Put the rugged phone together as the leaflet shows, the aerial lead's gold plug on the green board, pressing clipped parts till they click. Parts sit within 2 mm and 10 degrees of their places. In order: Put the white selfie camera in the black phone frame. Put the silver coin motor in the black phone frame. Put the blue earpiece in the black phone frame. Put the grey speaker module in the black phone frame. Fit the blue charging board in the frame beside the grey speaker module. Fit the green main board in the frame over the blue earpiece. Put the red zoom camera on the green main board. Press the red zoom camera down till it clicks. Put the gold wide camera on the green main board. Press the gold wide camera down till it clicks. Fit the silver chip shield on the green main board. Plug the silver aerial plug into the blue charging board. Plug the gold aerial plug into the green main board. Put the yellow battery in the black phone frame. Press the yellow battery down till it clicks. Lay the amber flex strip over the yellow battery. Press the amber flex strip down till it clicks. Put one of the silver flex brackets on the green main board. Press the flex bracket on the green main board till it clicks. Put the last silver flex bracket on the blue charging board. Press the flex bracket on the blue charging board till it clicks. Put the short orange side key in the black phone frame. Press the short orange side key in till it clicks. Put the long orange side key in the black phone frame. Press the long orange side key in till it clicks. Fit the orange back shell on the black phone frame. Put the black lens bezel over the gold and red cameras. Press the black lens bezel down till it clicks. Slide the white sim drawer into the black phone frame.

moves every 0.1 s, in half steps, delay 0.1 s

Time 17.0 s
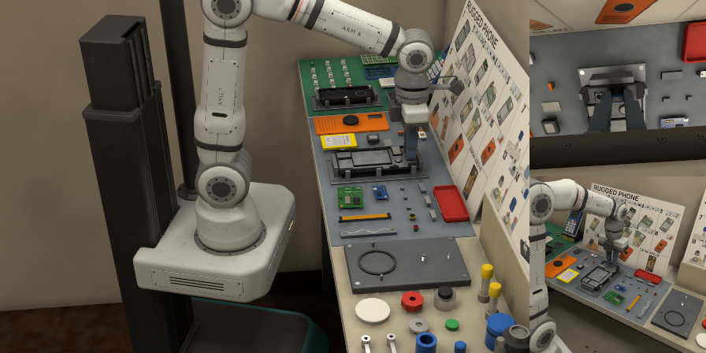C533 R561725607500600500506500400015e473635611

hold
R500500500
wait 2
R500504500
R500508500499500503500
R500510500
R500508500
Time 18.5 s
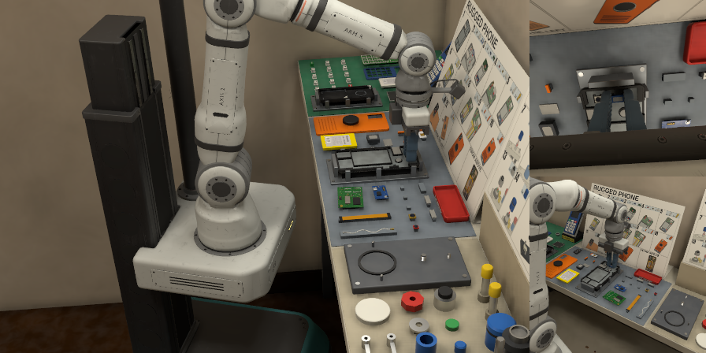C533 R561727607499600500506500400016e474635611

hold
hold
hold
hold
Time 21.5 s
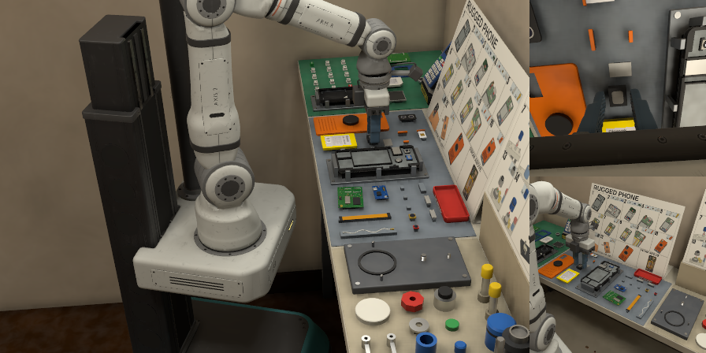C533 R545731636499600500506500400031e463635612

hold
hold
hold
R500500500500502500488
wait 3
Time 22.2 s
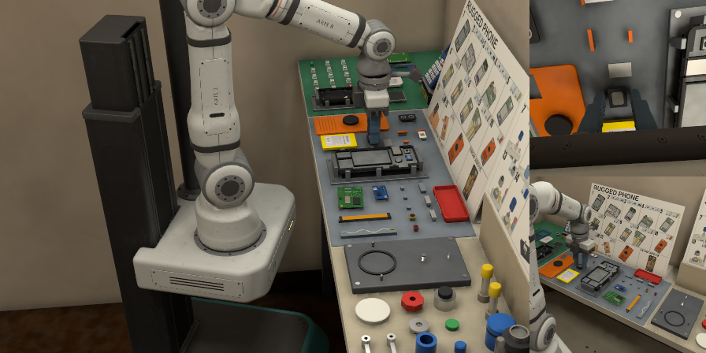C533 R545731636499600500505500400026e463635612

hold
R500500500500500500494
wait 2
R500496500
R500488500
R493476493
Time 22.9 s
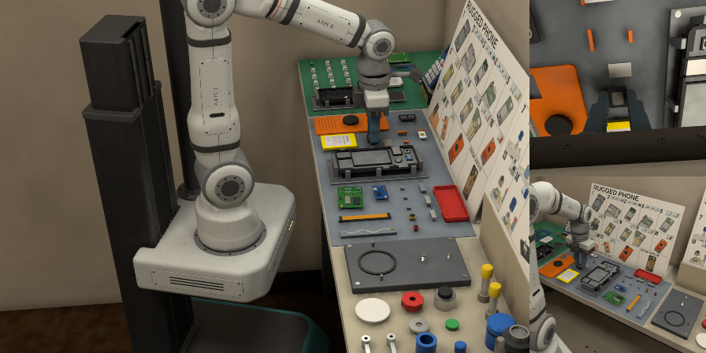C533 R545730636499600500505500400022e462635612

R484462479
R467460457
R446468432
R436482420
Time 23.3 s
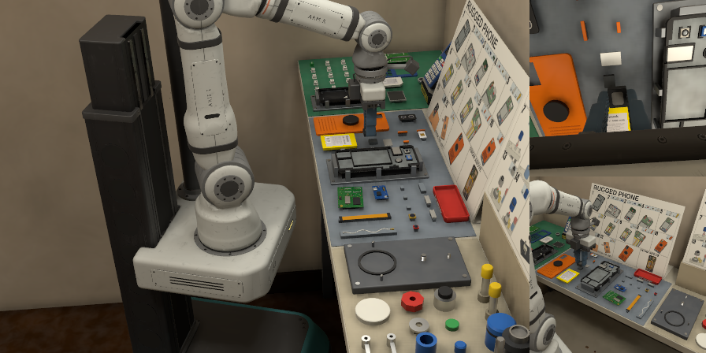C533 R540723629500600501505501400022e450635610

R438494423
R453506440498498501500
R469514460
R485514481
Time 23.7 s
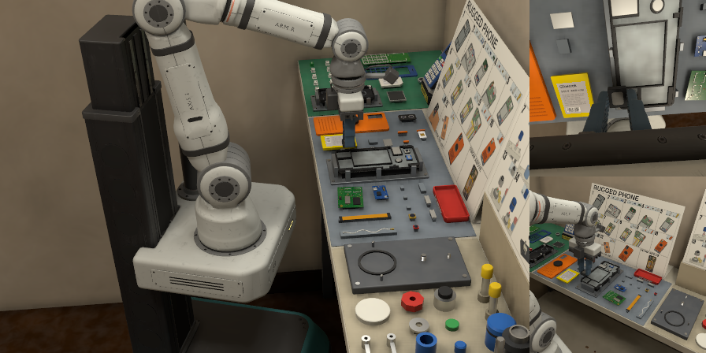C533 R528722615500600501506501400022e438637611

R496508493
R499502498
hold
hold
hold
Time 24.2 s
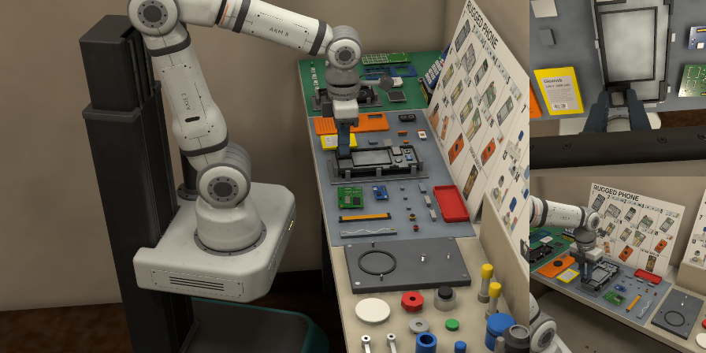C533 R527724613499600500506500400022e438638611

R500504500499500498500
R500508500
R500510500
R500508500
hold
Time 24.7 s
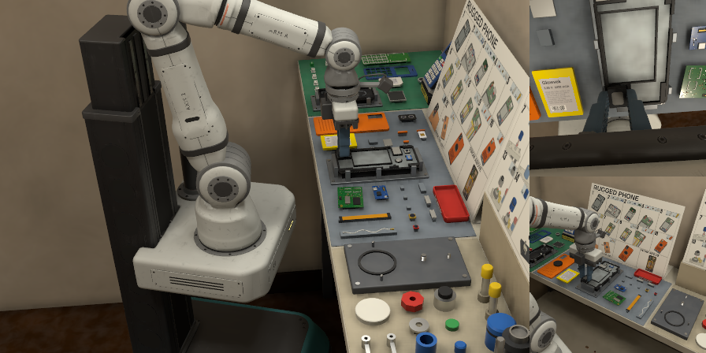C533 R527726613500600500506500400022e438638611

hold
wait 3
R500500500500500500510
R500500500500500500504
hold
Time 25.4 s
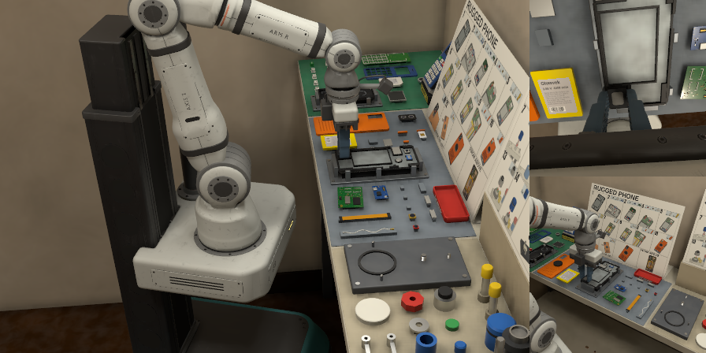C533 R527726613500600500506500400028e438638611

hold
hold
hold
R500496500
R500488500
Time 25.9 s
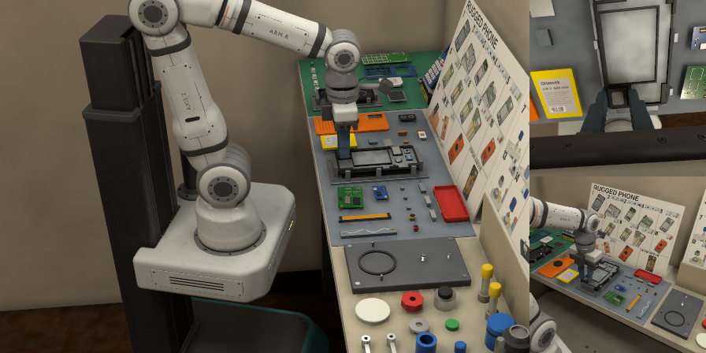C533 R527726613500600500506500400026e438638611

R505482490
R514482474
R529486453
R542492432
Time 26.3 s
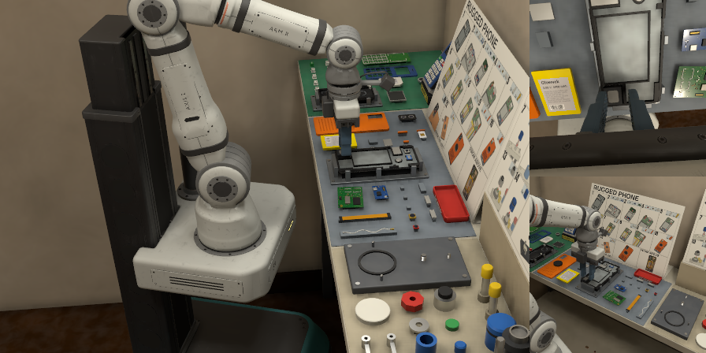C533 R529722609500600500506500400026e440637613

R551498417
R552504411
R548510416
R543516427
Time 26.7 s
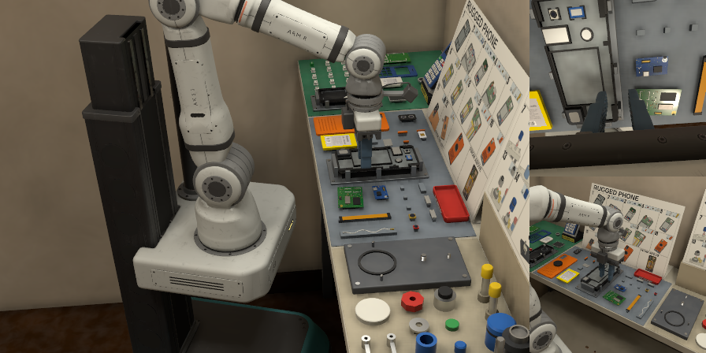C533 R539722592500600501506501400026e455635614

R532520446
R518522469
R506518487
R502508496500500500500
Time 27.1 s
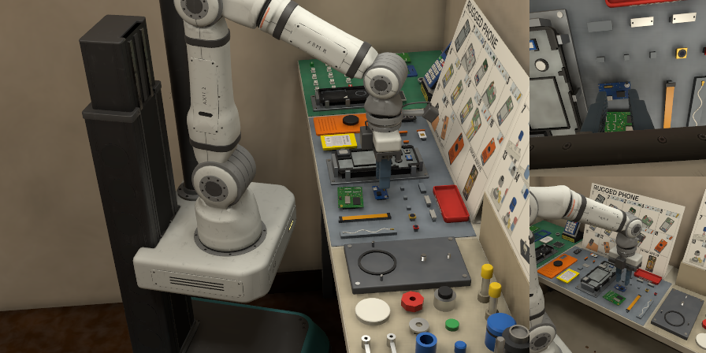C533 R545727582500600500506500400026e463635612

hold
hold
R500500500
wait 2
R500510500500500500494
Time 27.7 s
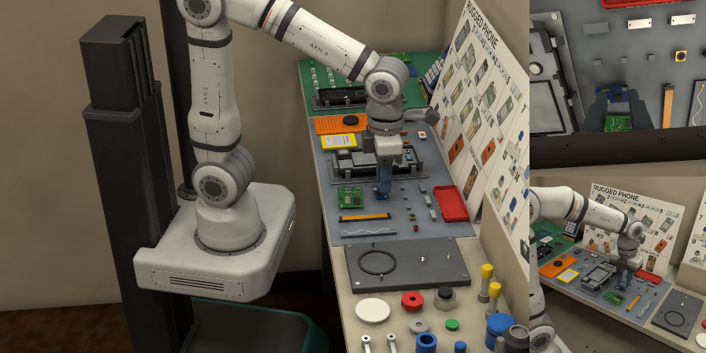C533 R545727582500600500506500400026e463635611

R500520500
R500522500
R500516500
R500508500
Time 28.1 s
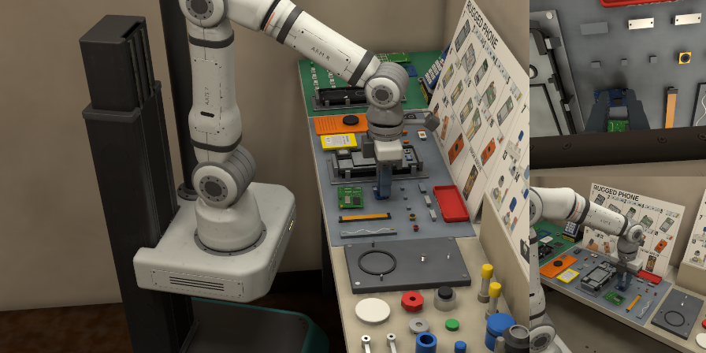C533 R545731582500600500506500400020e465635611

hold
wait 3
R500500500500500500487
hold
hold
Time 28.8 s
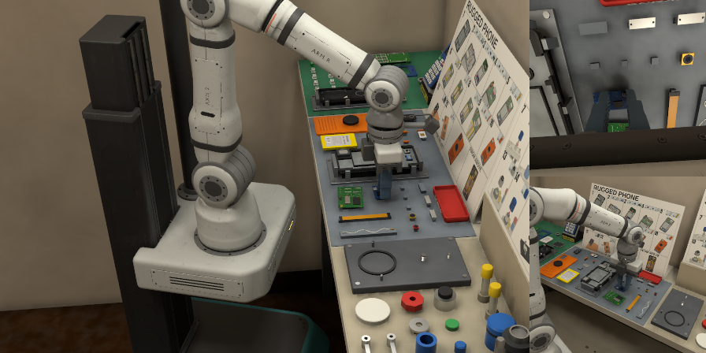C533 R545732582500600500506500400017e465635611

hold
hold
hold
R500496500
R500488500
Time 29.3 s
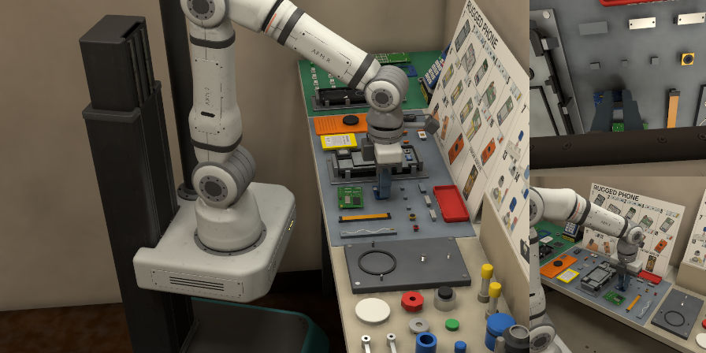C533 R545731582500600500506500400011e465635611

R494476506
R487462516
R473458535
R452464558
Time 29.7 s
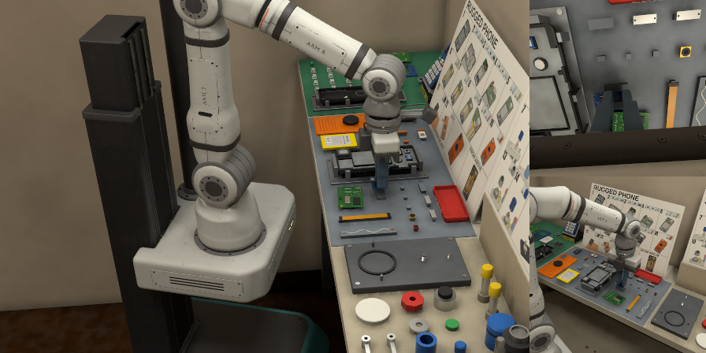C533 R542724586500600500506500400011e458635613

R442478572
R443490571
R455504556
R470514534
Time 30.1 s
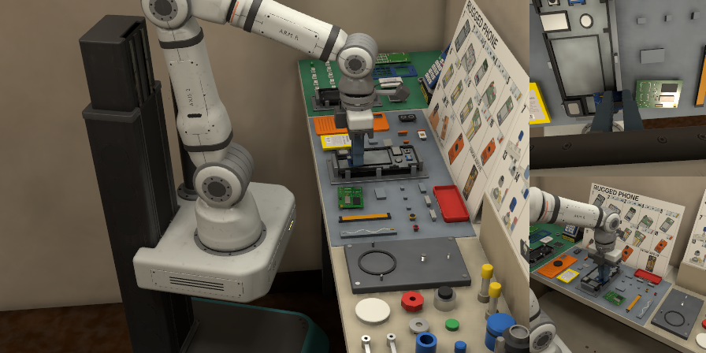C533 R531722600500600500506500400011e442637615

R487514516
hold
hold
R500500500
hold
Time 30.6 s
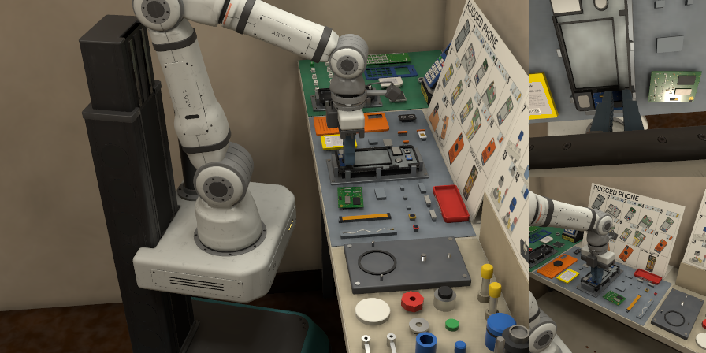C533 R529724602500600500506500400011e441637615

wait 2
R500504500
R501506502
R501508502
R500506500
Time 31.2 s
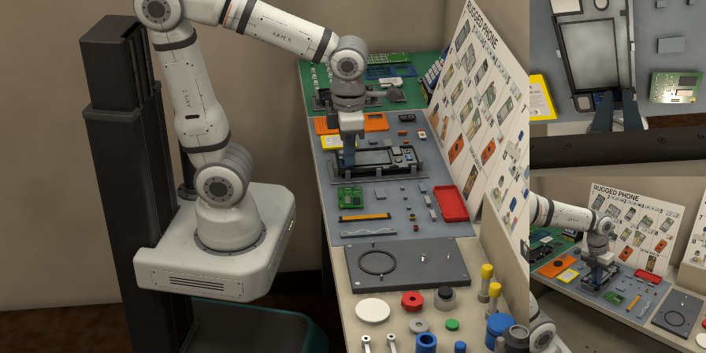C533 R529725602500600500506500400011e441637615

R499508498
R500510500
R500510500
R500514500
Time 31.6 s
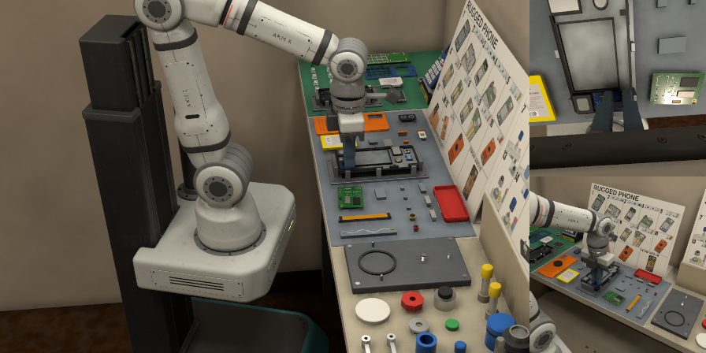C533 R529725602500600501506501400011e442637615

R500516500
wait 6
R500508500
R500504500
R500500500
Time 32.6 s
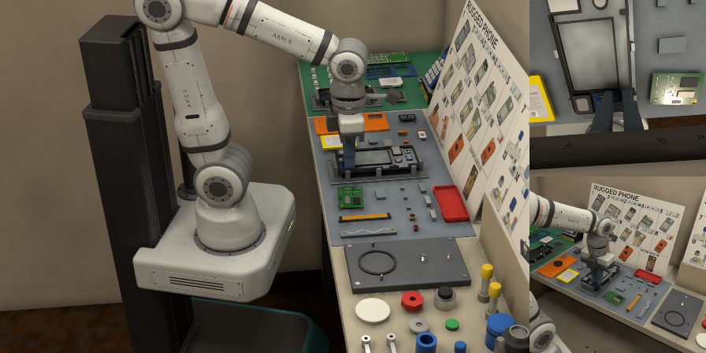C533 R529726602500600500506500400011e441637615

R500498500
hold
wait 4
R500498500500500500510
R500498500500500500504
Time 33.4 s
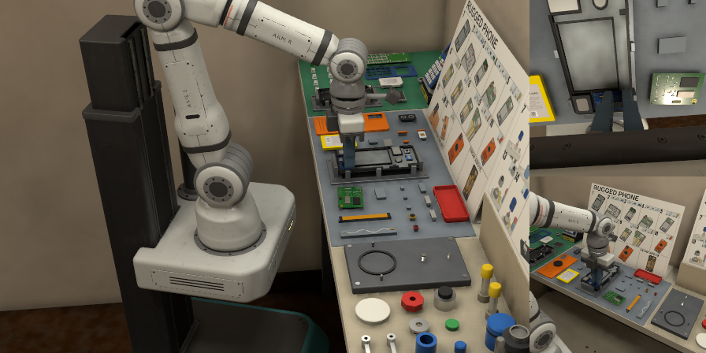C533 R529726602500600500506500400011e441637615

hold
hold
hold
hold
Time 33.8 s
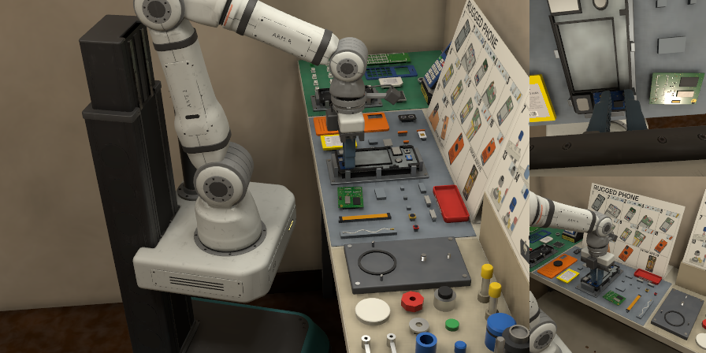C533 R529725602500600500506500400015e441637615

R500496500
R500488500
R498482489500502500500
R496480472500504500500
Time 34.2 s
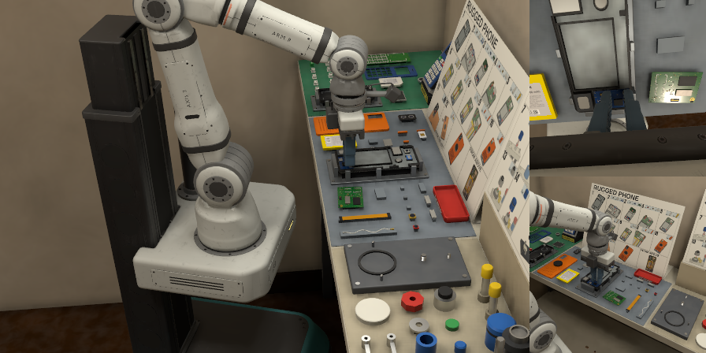C533 R529723601500600500505500400015e441637615

R495486446500506500500
R492494419500508500500
R490506411500510500500
R491516417498510501500
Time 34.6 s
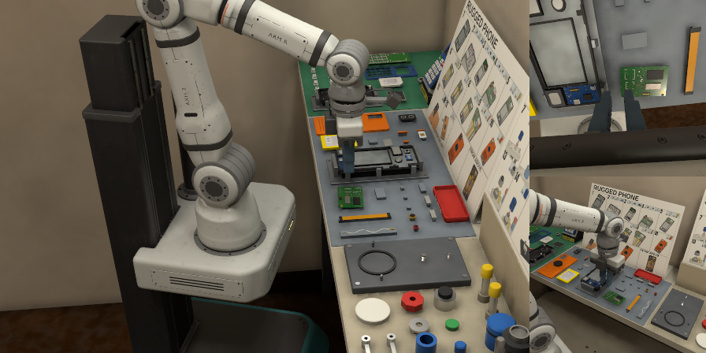C533 R527722586500600501500501400015e444637619

R494522439498506501500
R496526464498504501500
R497520485
R499510496
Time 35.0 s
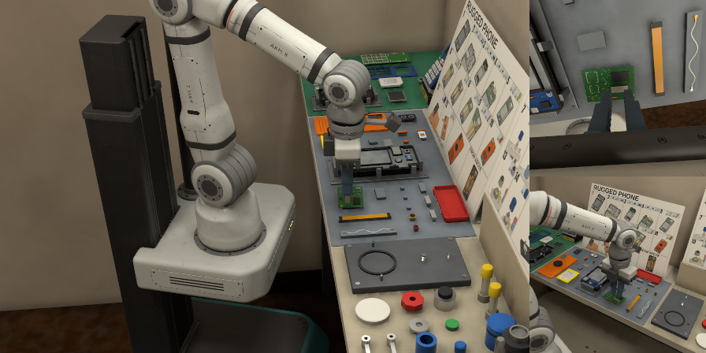C533 R526727577500600501496501400015e449636619

hold
hold
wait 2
R500504500500500500517
R500508500
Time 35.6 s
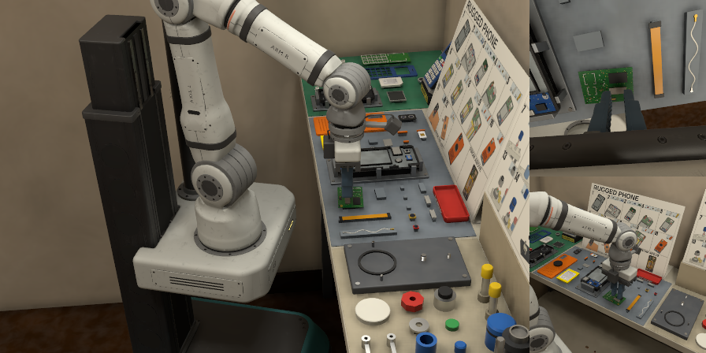C533 R526727577500600500496500400015e449636619

R502510499
R500510500
R500510500
R500510500
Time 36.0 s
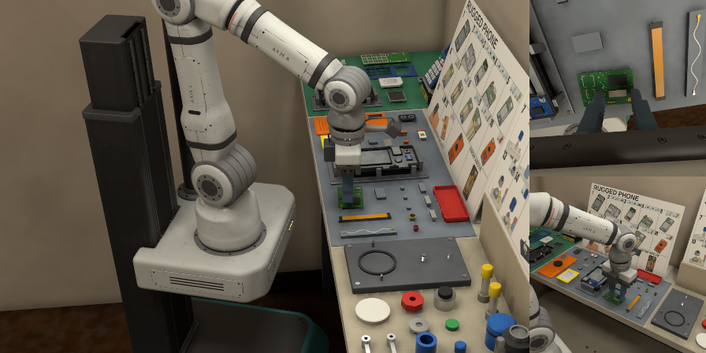C533 R526729577499600500496500400032e450636618

R500510500
R500510500
hold
hold
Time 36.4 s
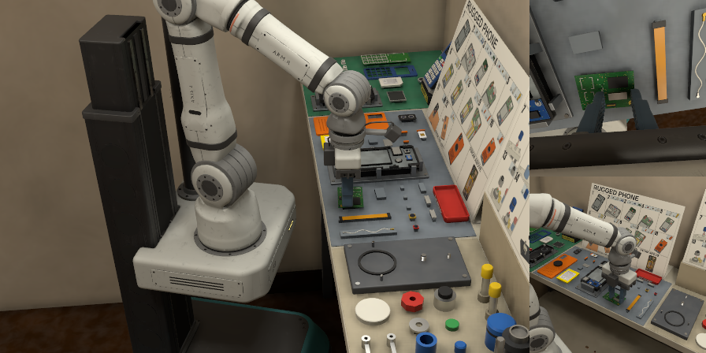C533 R526731577500600500496500400032e451635618

hold
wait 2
R500500500500498500484
hold
R500500500500500500500
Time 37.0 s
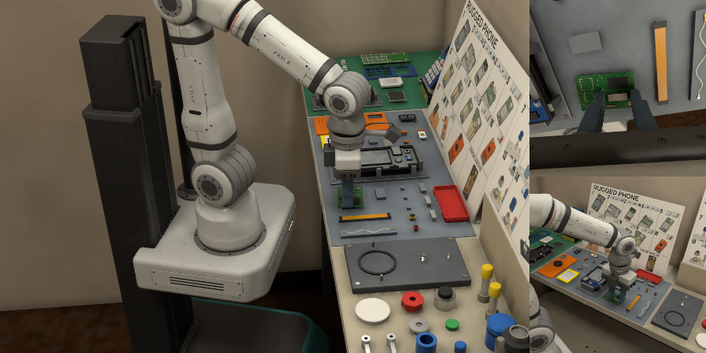C533 R526731577500600500497500400024e451635618

hold
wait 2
R500496500500500500490
R500488500
R507474507
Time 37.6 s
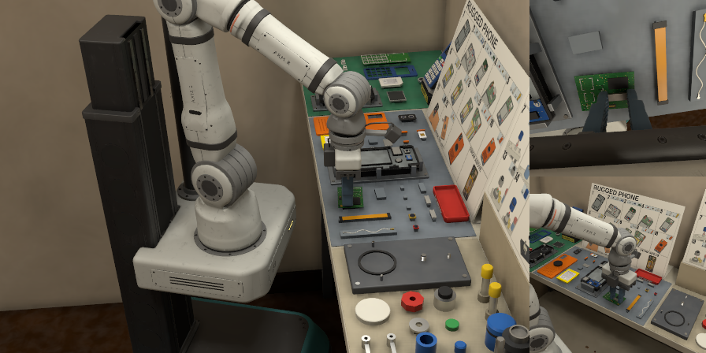C533 R526731577500600500497500400023e450635618

R519462518500498500500
R541458538500496500500
R562464558500494500500
R578476571500494500500
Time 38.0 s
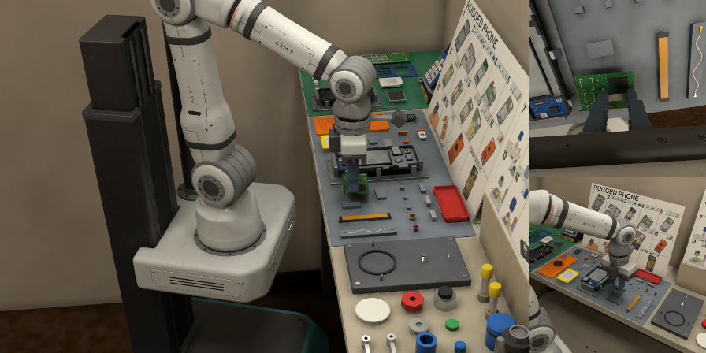C533 R530724581500600500498500400023e450635617

R584486577502494499500
R581496573502492499500
R574504569502492499500
R557510554
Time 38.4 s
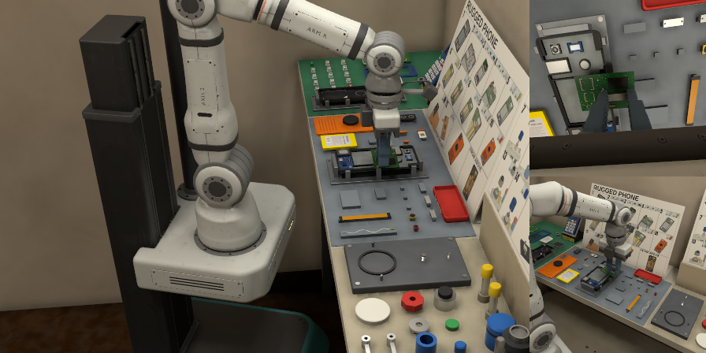C533 R549721599499600499504499400023e463635612

R536516534502498499500
R518516517
hold
hold
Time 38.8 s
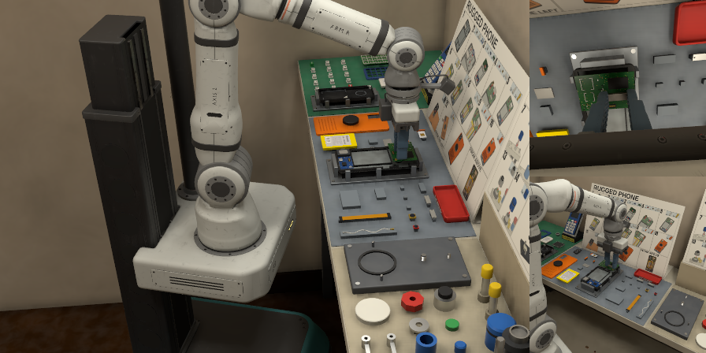C533 R556724605499600500505500400023e468635611

hold
hold
hold
R500504500
R500508500500498500500
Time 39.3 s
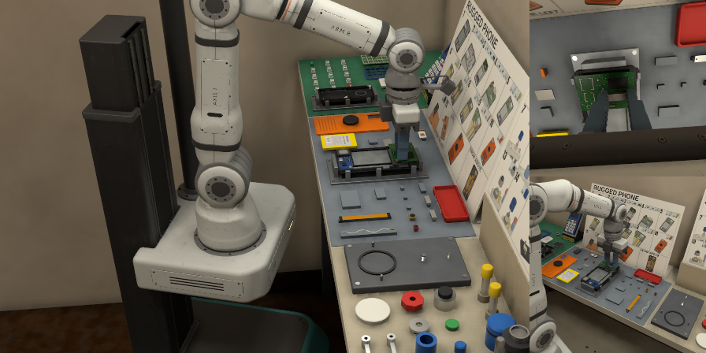C533 R556724605500600500505500400023e468635611

R502508499
R500506500
R500508500
R500510500
